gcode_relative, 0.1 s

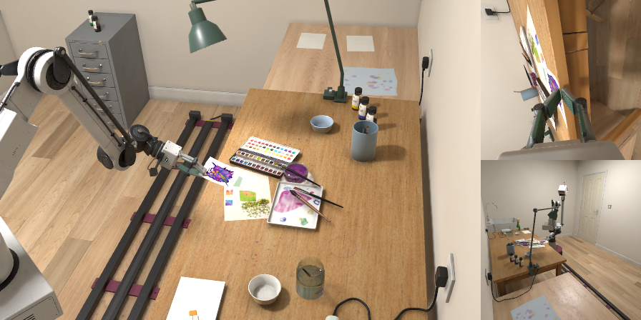R 764 6 753, 52 -71 -47, -28 38 -88, 2. Base. Camera 5 -1179 1883, 49 62 -61, 76 -65 -5

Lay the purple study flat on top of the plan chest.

G91 G1 X0.0 Y0.0 Z9.0 A0.0 B0.0 C0.0 S0.0
